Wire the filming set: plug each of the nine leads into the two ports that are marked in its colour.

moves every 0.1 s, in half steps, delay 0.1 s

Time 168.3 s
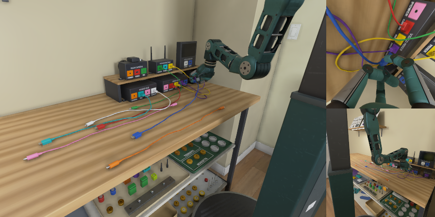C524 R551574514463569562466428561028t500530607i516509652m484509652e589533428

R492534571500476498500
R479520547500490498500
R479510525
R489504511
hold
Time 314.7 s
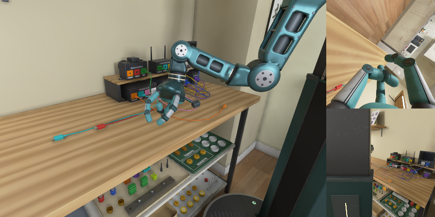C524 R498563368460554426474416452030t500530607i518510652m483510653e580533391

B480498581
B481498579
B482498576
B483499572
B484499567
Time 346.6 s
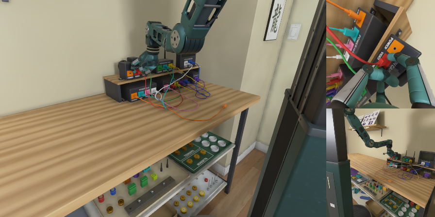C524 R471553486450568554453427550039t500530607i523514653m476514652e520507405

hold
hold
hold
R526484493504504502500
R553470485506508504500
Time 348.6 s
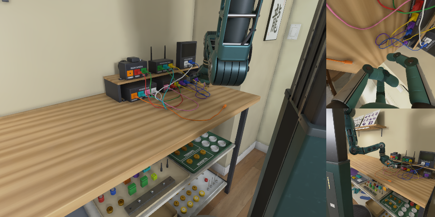C524 R559563463519568571520427565038t500529607i522513653m478513652e544523370

R565562446496538500500
R542556460496526500500
R523548475498514500500
R509532487500506500500
R504516494
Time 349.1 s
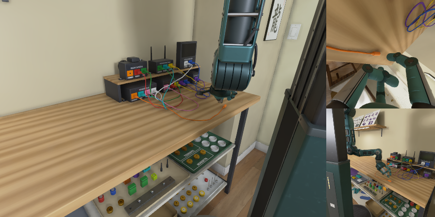C524 R574578451538570560538429559038t500530607i522513653m478513652e544523363

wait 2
R500500500
hold
R500502500
R502512504
R504522508498500498500
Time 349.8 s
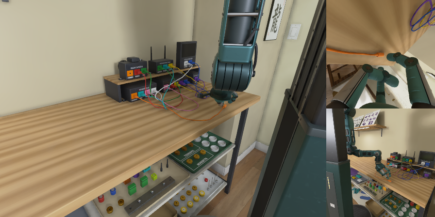C524 R575581450538570560539429559038t500530607i522513653m478513652e544523362

R504528508
R502528506
R502522504
R502514500
R500506498
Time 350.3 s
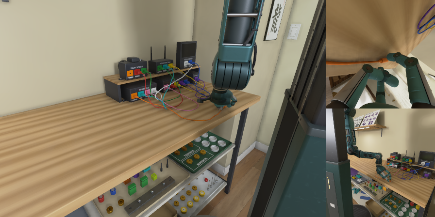C524 R576587452539571559538429559038t500530607i522513653m478513652e544523365

hold
hold
hold
Ri491495500m509495500
Ri483490494m516491495
Ri482490493m517490494
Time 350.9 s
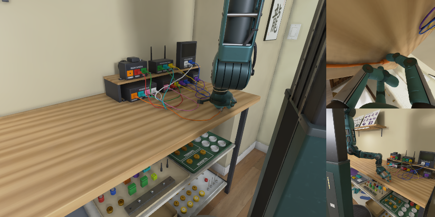C524 R576588452539571559538429559032t500530607i518511653m482511653e544523365

Ri483490491m517490492
Ri482490489m517490490
Ri482490488m518490488
R500502500
hold
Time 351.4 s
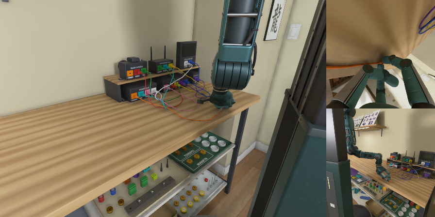C524 R576588452539571559538429559020t500530607i511506650m489506650e544523365

hold
Rt500500499
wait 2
R489476511500494500500
R475448525502486500500
R452430543504476500500
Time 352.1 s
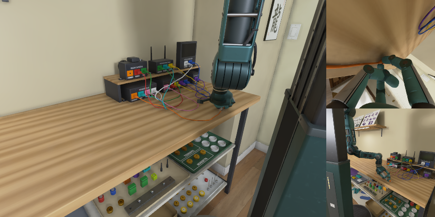C524 R575586452538571560537429560020t500530606i511506650m489506650e544523365

R429426554504468500500
R411428557504460500500
R399436556504456500500
R392444548504456500500
R388448540504456498500
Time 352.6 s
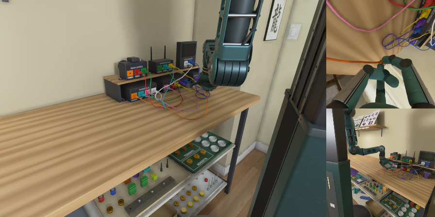C524 R555568466518568571518427566020t500529606i511506650m489506650e543523371

R384454532504454498500
R379458525502454500500
R377462519502454500500
R377466513502454500500
R374472505500456500500
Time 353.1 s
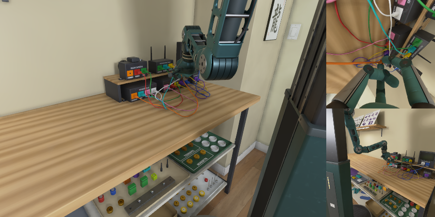C524 R523556473489566574489425565020t500530606i511506650m489506650e539521380

R372476499500456500500
R371484493498456500500
R371490491498458498500
R379500492496464498500
R394510496494470498500
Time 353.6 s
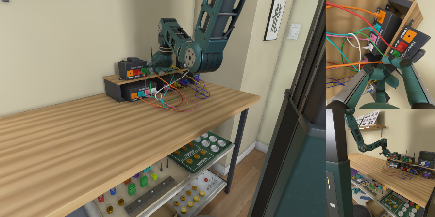C524 R488550472462567564463426556020t500529606i511506650m489506650e530517388

R420514506494480498500
R447514515494490498500
R473508515496496498500
R488504509
hold
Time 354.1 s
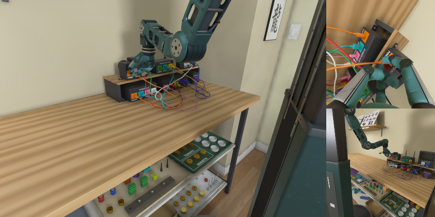C524 R468554473454571553453430553020t500530606i511506650m489506650e520512396

hold
hold
hold
R496498502498500498500
R492498504496500496500
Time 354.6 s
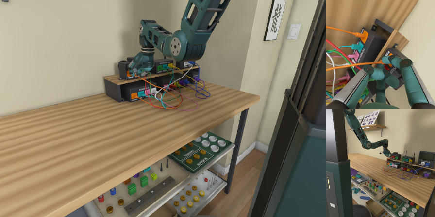C524 R468554474454571553453430553020t500529606i511506650m489506650e520511397

R492498506496500496500
R492498506
R494500506
R494500506
R496500504
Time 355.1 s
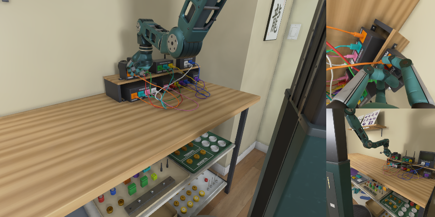C524 R466553475456573552451432555020t500530606i511506650m489506650e518509400

R496498504
hold
hold
hold
hold
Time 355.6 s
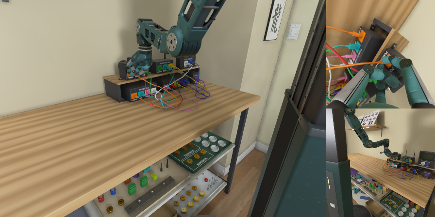C524 R466553476455573551451432555020t500529606i511506650m489506650e517509401

R494500506498500498500
R493500510
R491498511498502498500
R491500511
hold
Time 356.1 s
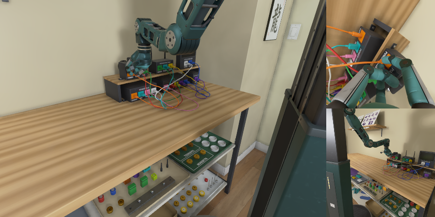C524 R465553477457575551451434556018t500530606i509505649m491505649e516507402

R498506502t500500501
R502504498
R506504496
hold
R504504496t500500499
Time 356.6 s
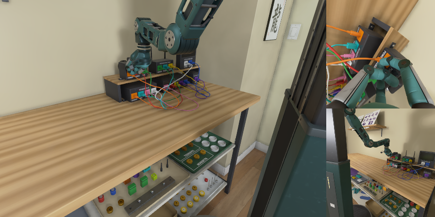C524 R465553477457574551451433556012t500529607i506503647m494503647e516507402

Rt500500498
hold
R500500500500500500500t500499500i495497499m505497499
Rt500500501i511507506m489507506
hold
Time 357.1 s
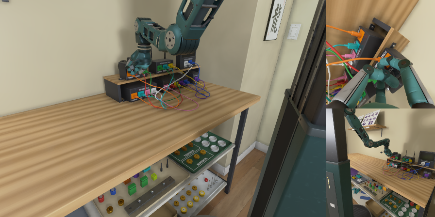C524 R465553477457574551451433556013t500529605i506504648m494504648e516507402

Rt500500501
Ri505503501m495503501
Ri502501500m498501500
hold
hold
hold
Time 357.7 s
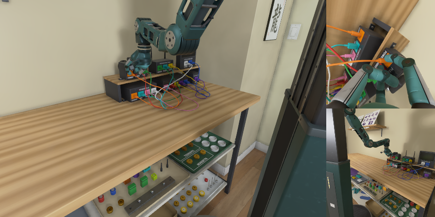C524 R465553477457574551451433556029t500529606i517510652m483510652e516507402

hold
R508506492504498504500
R513512483506496508500
R513512485
R510506491504498504500
hold
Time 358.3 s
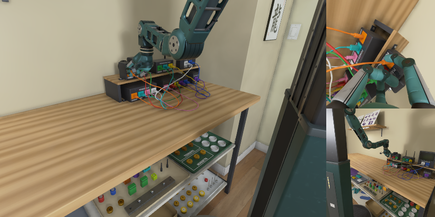C524 R467555475453572552452430553029t500529606i517510652m483510652e519511398

hold
hold
hold
R500500500
hold
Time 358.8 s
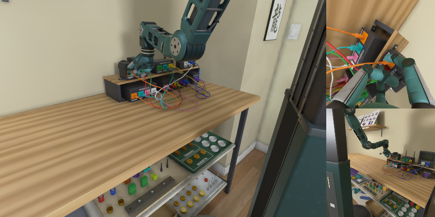C524 R467555474452570553453429552029t500529606i517510652m483510652e520511397

Ri491495500m508495500
Ri483490492m517490492
Ri482490490m518490490
Ri485491489m516491489
Ri481489486m519489486
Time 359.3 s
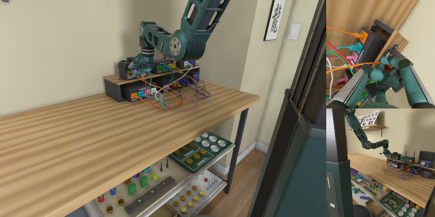C524 R467555475452570553453429552016t500529606i508505650m491505650e520511397

hold
hold
Rt500500498
hold
Rt500500499
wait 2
R500496500
R496492502
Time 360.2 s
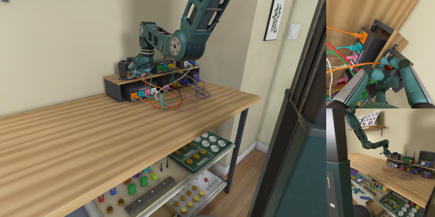C524 R467555475452570553453429552015t500529605i508504650m492505650e520511397

R492492506
R487494513
R481494519
R477494525
R475494527
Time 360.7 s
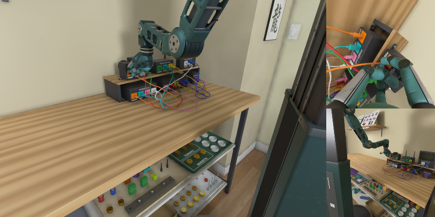C524 R466554476453571552452430553015t500529605i508505649m492505650e518510399

R473494527502500502500
R472494530t500500501
R474494529
R483496519
R492498508
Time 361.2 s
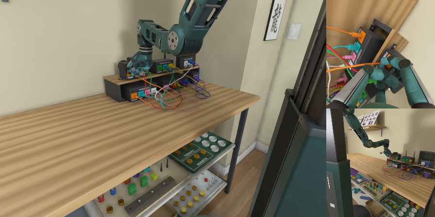C524 R466554476454572551452431554015t500529606i508505649m492505649e517508401

R494498506
hold
hold
hold
Rt500500499i509505499m491505499
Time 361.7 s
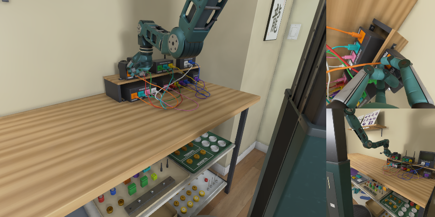C524 R466554476453571552453430553015t500529606i508505649m492505649e518509400

hold
Rt500500501i509505499m491505499
Ri510506498m490506498
Ri506503501m488507501
Ri501501504m495503504
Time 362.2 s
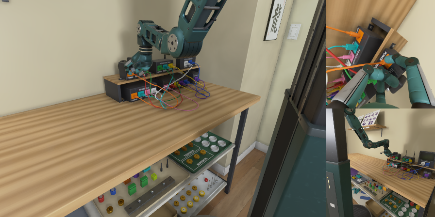C524 R465554477453571553453429553031t500529606i518510646m482510646e518509400

Ri497498503m503498503
Ri497498503m506496503
Ri498499502m504498503
hold
Ri500500501
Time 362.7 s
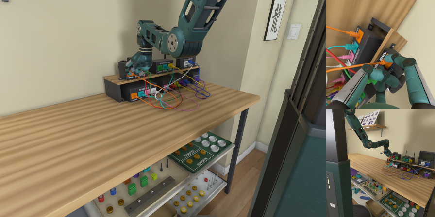C524 R465554477453571553453429553030t500529606i517510652m482510652e518509400

hold
R502496498
R515480487506500504500
R533462474510500505500
R554448453514500507500
R565442434517500509500
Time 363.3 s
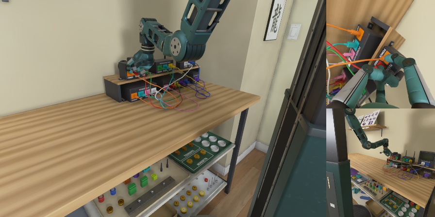C524 R468550474451568555454426550030t500529606i518510652m483510652e521512396

R567458414512500507500
R567478404508500504500
R557510401500500500500
R547538405492500496500
R534556420486500493500
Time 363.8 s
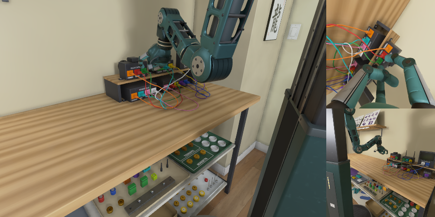C524 R485541453448560561458420543030t500529606i518510652m483510652e535522373

R525560439485500491500
R514548461488500493500
R509534475490500495500
R503520488
R502510494
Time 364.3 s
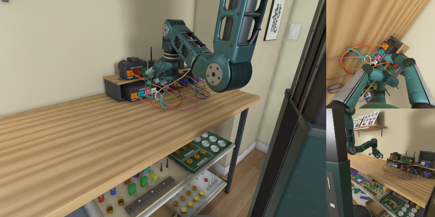C524 R491554438452570554453428552030t500529606i518510652m483510652e541523362

hold
hold
hold
Rt500489522i513508500m487508500
Rt500477534
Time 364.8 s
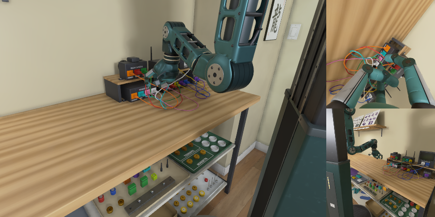C524 R492555437453570553453429552030t500529607i518510652m482510652e542523361

Rt500475531i514508501m486508501
Rt500475518i514508500m486508500
Rt500475512
Rt500479507
Rt500485501
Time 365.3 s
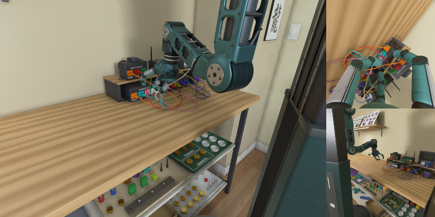C524 R492555437453570553453429552049t500491647i538522653m462522652e542523361

Rt500485500
Rt500484500
Rt500474504
hold
hold
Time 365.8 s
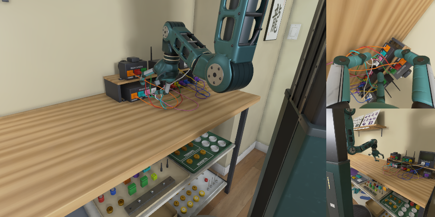C524 R492555437453570553453429552071t500461651i540523652m460523652e542523361

hold
hold
hold
hold
hold
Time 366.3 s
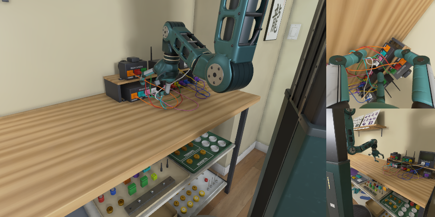C524 R492555437453570553453429552075t500454652i540523652m460523652e542523361

hold
hold
hold
hold
hold
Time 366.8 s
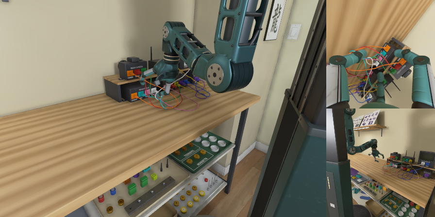C524 R492555437453570553453429552075t500454652i540523652m460523652e542523361

done
